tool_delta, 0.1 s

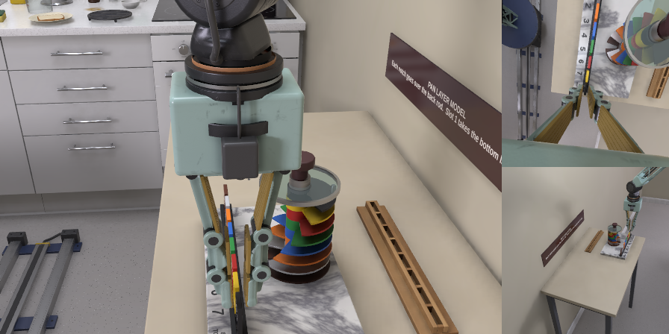R -14 396 463, 0 100 0, 99 0 10, 14. Base. Camera 1377, 0 47 88, 100 0 0

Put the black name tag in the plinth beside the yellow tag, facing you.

R497490457501500500540 B500500500
